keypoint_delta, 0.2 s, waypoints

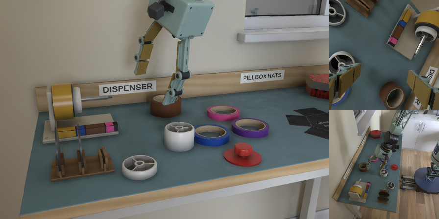R -25 202 772, -29 91 31, -58 -42 70, 117. Camera 350, 0 34 94, 100 0 0

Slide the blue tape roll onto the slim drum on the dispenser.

R520505473558493528524513507
